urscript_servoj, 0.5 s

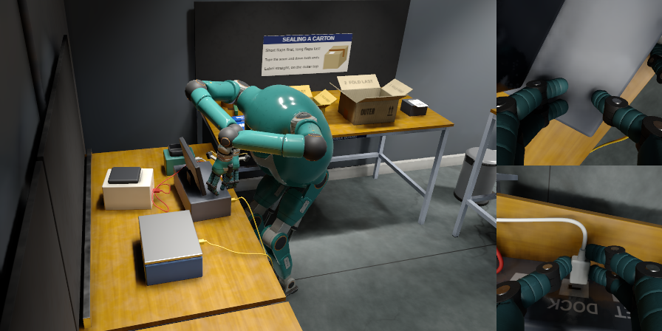R joints 139 18 -94 89 107 -77 13, 401 135 53, 7 -7 -99, 12 99 -6, 11, tips 0 -14 144, 12 13 146, -12 14 146. L joints 118 83 -79 109 -72 79 -117, 501 219 109, 4 -18 -98, -98 -20 -1, 22, tips 0 20 146, 12 -19 146, -12 -18 147. Torso joints 363. Base. Camera 1341 1478 1050, -54 -69 -48, -80 60 4
servoj([2.4265, 0.3077, -1.6336, 1.5473, 1.8609, -1.3388, 0.2323]) # right
rq_move(234) # right
set_thumb([0.000, -0.014, 0.144]) # right
set_index([0.012, 0.013, 0.146]) # right
set_middle([-0.012, 0.014, 0.146]) # right
servoj([2.0575, 1.4518, -1.3803, 1.9071, -1.2620, 1.3800, -2.0346]) # left
rq_move(211) # left
set_thumb([0.000, 0.020, 0.146]) # left
set_index([0.012, -0.019, 0.146]) # left
set_middle([-0.012, -0.018, 0.147]) # left
set_torso([0.363])
set_base([0.000, 0.000, 0.0000])

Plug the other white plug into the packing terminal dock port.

servoj([2.4205, 0.3061, -1.6327, 1.5274, 1.8664, -1.3476, 0.2124]) # right
rq_move(255) # right
set_thumb([0.000, -0.003, 0.140]) # right
set_index([0.012, 0.005, 0.143]) # right
set_middle([-0.012, 0.005, 0.143]) # right
servoj([2.0396, 1.4528, -1.3934, 1.8972, -1.2595, 1.3796, -2.0407]) # left
rq_move(199) # left
set_middle([-0.012, -0.030, 0.150]) # left
